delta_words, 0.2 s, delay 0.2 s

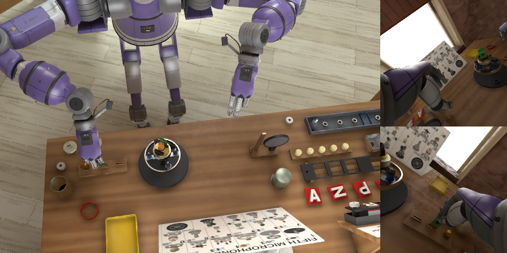R -276 1057 423, 1 100 -7, 14 -7 -99, 0, tips 14 42 124, 24 52 126, 6 54 125, -10 41 61. L 161 904 549, -4 98 -21, 19 21 96, 46, tips 15 -16 124, 24 -77 125, 6 -77 125, -10 -40 66. Base. Camera 1147, 2 89 46, 100 -3 0

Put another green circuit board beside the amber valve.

R right 60 up 66 away 1 cw 12t502518493i498491497m499493496r500501496 L right 0 open 1t500500500i500499500m500500500r500500500 B500500500
